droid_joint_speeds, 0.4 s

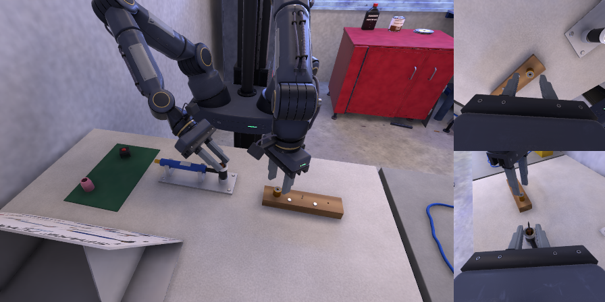R joints 12 43 25 107 47 20 66, 505 20 82, 26 78 -56, 95 -31 0, 25. L joints -36 48 -48 83 16 61 124, 536 179 79, 0 0 -100, -73 -68 0, 44. Torso joints 503. Base. Camera 944 154 519, -73 -19 -65, -24 97 -2

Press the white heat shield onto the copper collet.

[0.02, 0.04, 0.02, 0.00, 0.01, -0.03, -0.04, 1.00, 0.00, 0.00, 0.00, 0.00, 0.00, 0.00, 0.00, 0.60, 0.000, 0.000, 0.000, 0.000]
